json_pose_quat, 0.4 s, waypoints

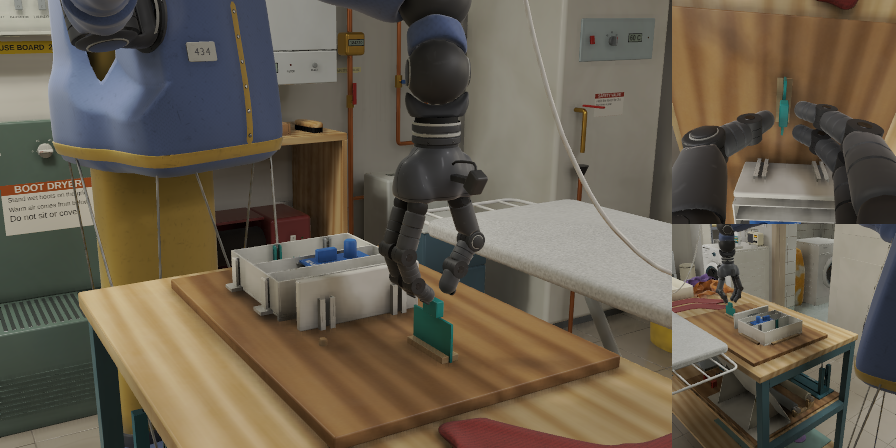R 946 -297 115, 0 0 -100, -32 -95 0, 22, tips 0 -23 177, 15 21 178, -15 21 178. Camera 1494 -1054 429, -67 70 -25, 73 69 -1
{"arm": {"position": [0.946, -0.297, 0.115], "rotation": [0.001, 0.987, -0.160, 0.002], "gripper": 0.022, "thumb": [0.000, -0.023, 0.177], "index": [0.015, 0.021, 0.178], "middle": [-0.015, 0.021, 0.178]}}

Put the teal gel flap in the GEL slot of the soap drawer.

{"arm": {"position": [0.945, -0.297, 0.095], "gripper": 0.015, "thumb": [0.000, -0.018, 0.177], "index": [0.015, 0.018, 0.178], "middle": [-0.015, 0.017, 0.178]}}
